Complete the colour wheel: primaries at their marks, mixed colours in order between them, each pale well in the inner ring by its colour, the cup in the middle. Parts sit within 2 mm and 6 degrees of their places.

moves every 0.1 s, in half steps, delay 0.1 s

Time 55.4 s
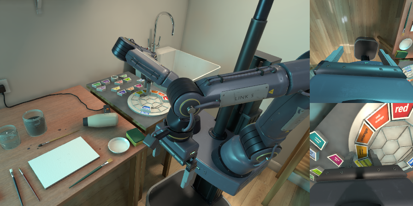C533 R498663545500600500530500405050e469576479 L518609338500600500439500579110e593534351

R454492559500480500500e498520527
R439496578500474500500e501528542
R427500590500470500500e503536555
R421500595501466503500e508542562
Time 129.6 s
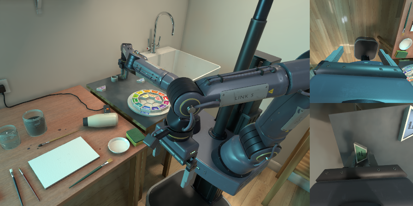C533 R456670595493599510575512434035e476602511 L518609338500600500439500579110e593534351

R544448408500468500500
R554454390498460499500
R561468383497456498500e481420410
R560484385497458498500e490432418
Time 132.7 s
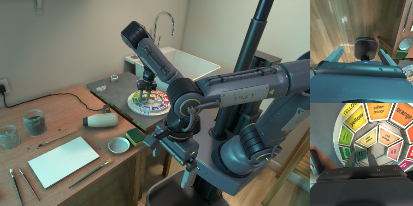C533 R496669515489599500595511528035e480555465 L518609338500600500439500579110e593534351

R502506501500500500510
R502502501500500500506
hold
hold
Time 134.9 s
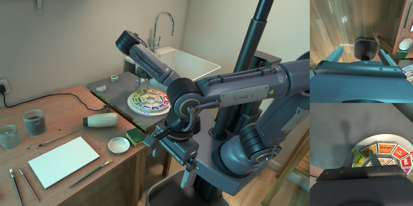C533 R492662553495600502597505478047e472573484 L518609338500600500439500579110e593534351

R491500631498552496500e503576594
R491504622498550496500e517570593
R492514609499544497500e524568586
R494524589498536499500e528564574
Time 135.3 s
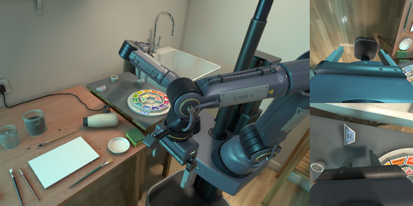C533 R490664579500600501583501444047e474589504 L518609338500600500439500579110e593534351

R494526561500526500500
R497520537500516500500
R499510518
hold
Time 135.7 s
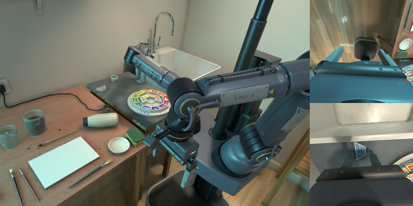C533 R489669589501600500574499433047e479596512 L518609338500600500439500579110e593534351

hold
hold
R500498500
R500500500
R500508500
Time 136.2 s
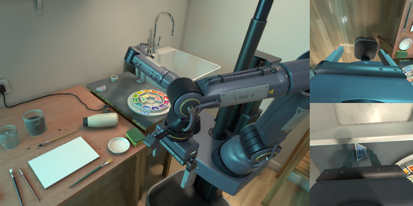C533 R488669589500600500575500433047e478596512 L518609338500600500439500579110e593534351

R501516498499502502500
R501520498
R503518499500500500484
R503512499
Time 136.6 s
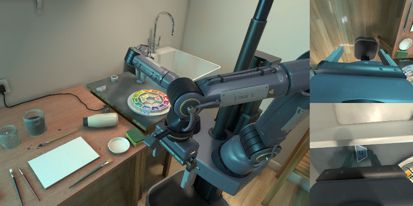C533 R488673589500600500574500433047e478598513 L518609338500600500439500579110e593534351

hold
hold
hold
hold
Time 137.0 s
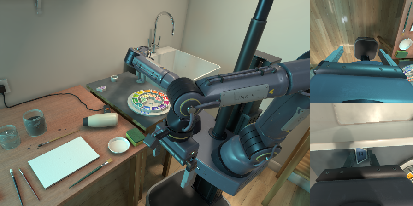C533 R488674589500600500574500433035e478599513 L518609338500600500439500579110e593534351

hold
R500498500502500501494
hold
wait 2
R505488487500492500500
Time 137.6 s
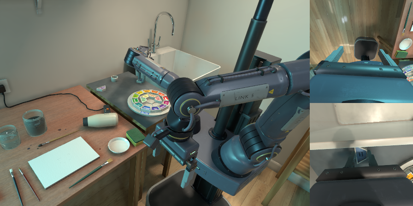C533 R488674589500600501574501433035e478599513 L518609338500600500439500579110e593534351

R508476470500480500500
R512460444500460500500e477458456
R517450419498442499500
R520450394498424499500
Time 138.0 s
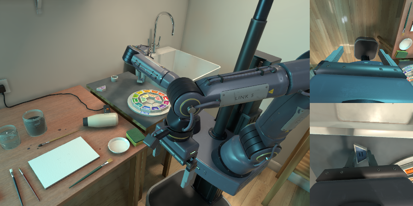C533 R490668580499600501587501450035e474589504 L518609338500600500439500579110e593534351

R526456376498410499500
R527472370498406499500e500408405
R525488369498406499500e511416409
R526496367499404497500e526414411
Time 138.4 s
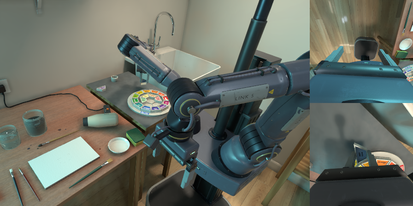C533 R495661555499600500599501513035e474569484 L518609338500600500439500579110e593534351

R527498365499402497500e543410414
R528498368498404499500e556412419
R528500373498406499500e567420428
R524504387500416500500e565434440
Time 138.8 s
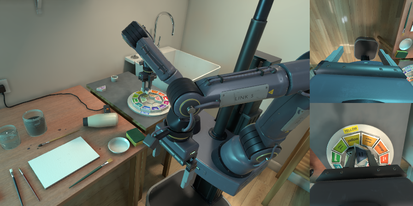C533 R501661523500600500560500580035e486550467 L518609338500600500439500579110e593534351

R520506405500430500500
R514510436498452499500
R508514463498472499500
R506510482500486500500
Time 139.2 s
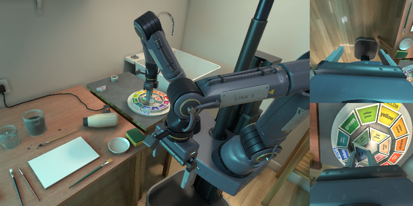C533 R504663509500600500527500596035e495543461 L518609338500600500439500579110e593534351

hold
hold
hold
R501510503
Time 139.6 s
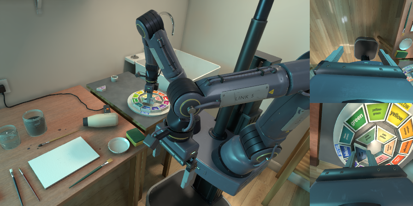C533 R504663507500600500523500597035e496542461 L518609338500600500439500579110e593534351

R501520503
R501524503
R502522501
R503518499
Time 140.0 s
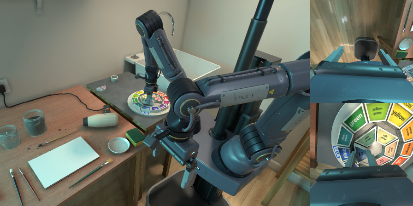C533 R504668508500600500523500597035e495544467 L518609338500600500439500579110e593534351

R503512499500500500510
R502504501500500500507
R502500501
hold
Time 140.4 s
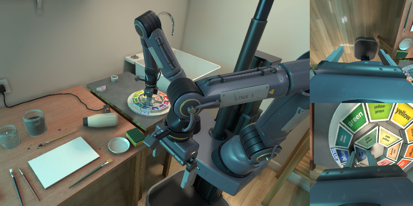C533 R504670508501600500523500597043e494544469 L518609338500600500439500579110e593534351

hold
hold
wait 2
R502490501
R502478501499500502505
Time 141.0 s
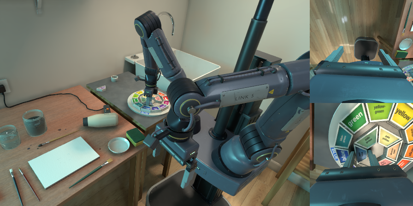C533 R504669508501600500524500597042e494544468 L518609338500600500439500579110e593534351

R497468501
R494466503500496500500
R477474512500490500500
R454484524500482500500
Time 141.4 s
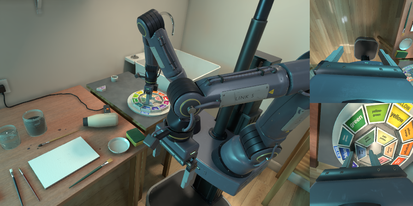C533 R502663509500600500520500598047e496542463 L518609338500600500439500579110e593534351

R427494538500472500500e469522498
R409498549500464500500e458532508
R394498554500460500500e454536515
R389498556501458503500e451540520
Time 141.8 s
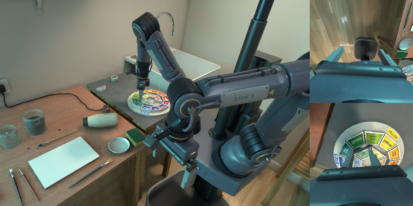C533 R485662517501600500499500600047e488548464 L518609338500600500439500579110e593534351

R386500557501456503500e451546525
R387500559499456502500e452552530
R384498560499454502500e455556534
R382498559501454503500e456560539
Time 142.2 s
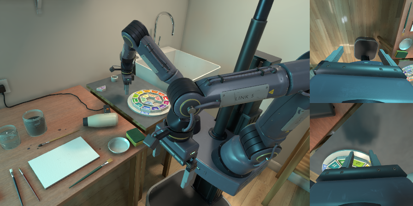C533 R457663530501600499463501593047e477560470 L518609338500600500439500579110e593534351

R385498558501456503500e460566544
R388502558501456503500e464574551
R401514551501460503500
R418524542501468503500
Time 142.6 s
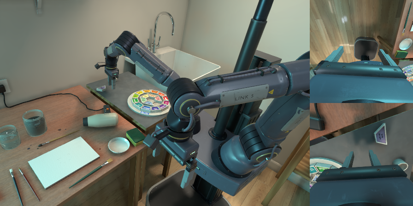C533 R433664542501600499436501577047e469575480 L518609338500600500439500579110e594534351

R442524531501478503500
R466520519502486501500
R486510508
hold
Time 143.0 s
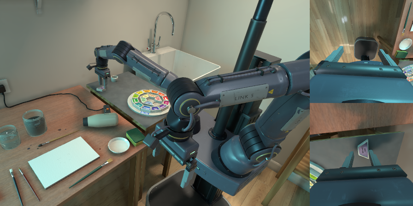C533 R425669546501600500427501569047e467585486 L518609338500600500439500579110e594534351

hold
hold
hold
hold
hold
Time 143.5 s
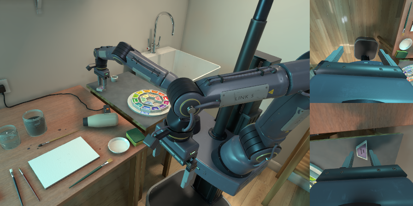C533 R424669546500600500427500569047e467584486 L518609338500600500439500579110e594534351

R503496499
hold
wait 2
R502508501
R499518502
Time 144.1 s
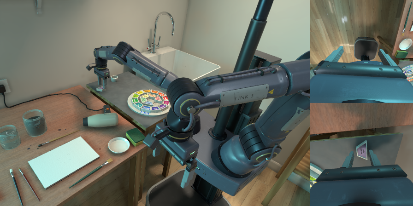C533 R424670546500600500427500569047e467585486 L518609338500600500439500579110e594534351

R499522502
R502518501499500502484
R504510500
hold
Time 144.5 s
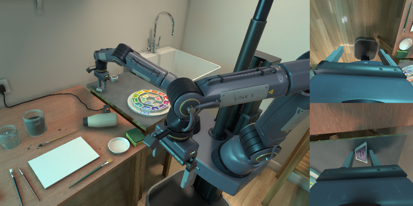C533 R424674547500600499428500569037e466587487 L518609338500600500439500579110e594534351

R503500499
hold
hold
R501498498500500500494
hold
hold
R502498501
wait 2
R512488495502508501500
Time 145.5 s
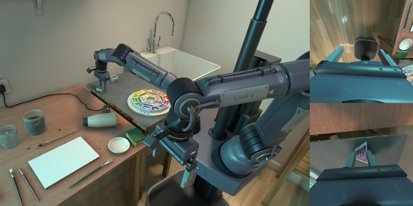C533 R424674547500600499427500569034e466587487 L518609338500600500439500579110e594534351

R524478491502520501500
R541462485500538500500
R559452479500556500500e510446459
R576450468500576500500e515436446
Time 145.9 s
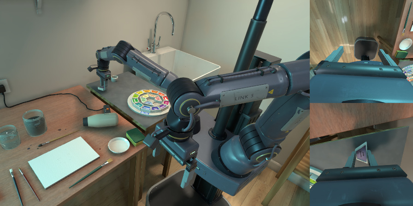C533 R430668544499600500443500582034e468577481 L518609338500600500439500579110e594534351

R591456463498588499500e520436445
R599470461499596497500e521444448
R598486462499594497500e518460453
R599496461500598500500e515468453
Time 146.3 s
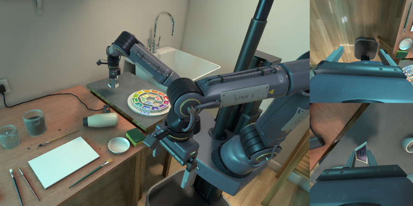C533 R452661536500600500514500599034e473565470 L518609338500600500439500579110e593534351

R599498461500598500500e513474457
R599498461498596499500e510480462
R598498462498594499500e508486466
R597498461499596497500e506492466
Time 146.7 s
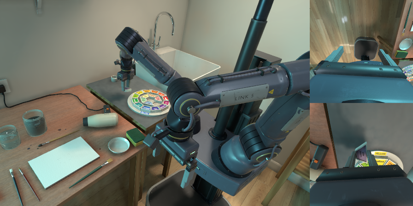C533 R470661529499600500570500571034e476560461 L518609338500600500439500579110e593534351

R598498460499596497500e502496469
R599498461500596500500e499500474
R598498462500596500500e497504482
R597498461498594499500e494508490
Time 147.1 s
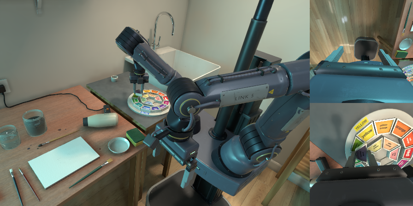C533 R491661520500600500600500507034e476560456 L518609338500600500439500579110e593534351

R597500461498592499500e491512499
R584504468500580500500e489512507
R566508474500566500500e491512516
R545512482498546499500
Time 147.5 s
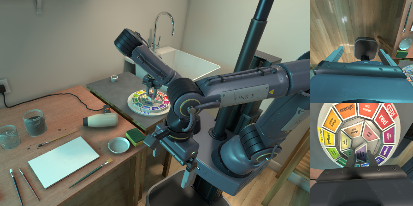C533 R511662512500600500581500441034e475562457 L518609338500600500439500579110e593534351

R529514489498528499500
R516508496500512500500
hold
hold
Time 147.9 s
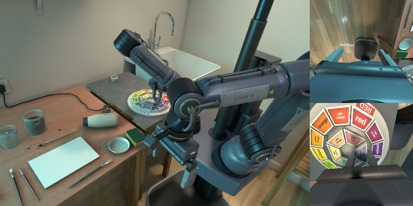C533 R515664511500600500572500431034e474563460 L518609338500600500439500579110e593534351

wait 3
R502500501
hold
R502500501
hold
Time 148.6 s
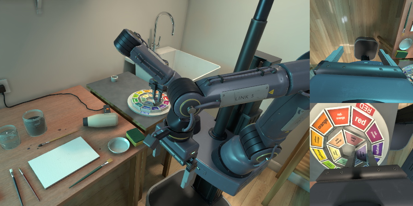C533 R515664511500600500573500431034e474563461 L518609338500600500439500579110e593534351

hold
R501508498
R502518497
R502524497
R501522498
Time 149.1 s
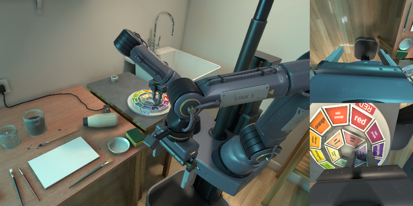C533 R515667511500600499573500431034e474564463 L518609338500600500439500579110e593534351

R500516500
R502512501502500501510
R502506501502500501507
R503500499500500500500
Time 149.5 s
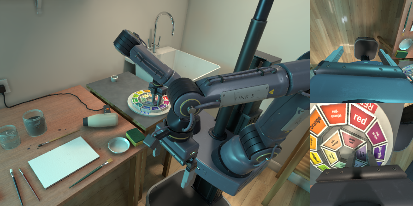C533 R515670511500600500573500431035e473564465 L518609338500600500439500579110e593534351

hold
R502500501
hold
hold
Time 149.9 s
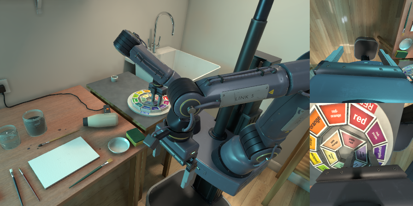C533 R515670511500600500573500431041e473565465 L518609338500600500439500579110e593534351

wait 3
R503488499
R502478501500500500521
R499468502500498500500
R493464508500496500500e503494471
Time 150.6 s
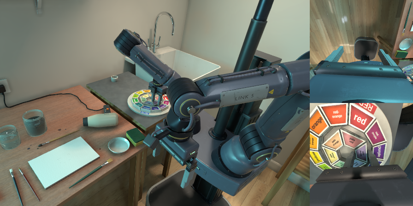C533 R515667511500600500573500431041e474563462 L518609338500600500439500579110e593534351

R478472522500488500500
R463484541501478498500
R441494563503468499500
R423498578503460499500e488518521
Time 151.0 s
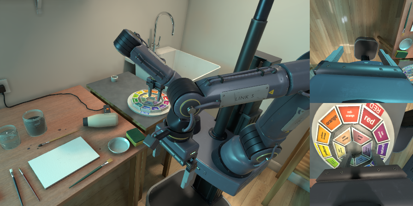C533 R509662517501600501580500441062e474563460 L518609338500600500439500579110e593534351

R413500586503454499500e485524530
R407500592503450499500e486526540
R405498595502448501500e488530549
R405498595503448502500e489534551
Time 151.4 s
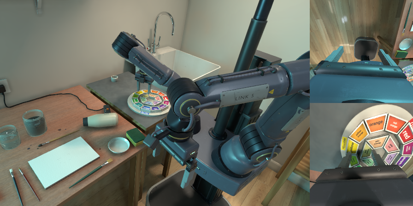C533 R489662535501600502596499471062e470569468 L518609338500600500439500579110e593534351

R405498595503450502500e488538556
R409498593503450502500e491540559
R409498593503450502500e497542565
R406498594503450502500e500552572
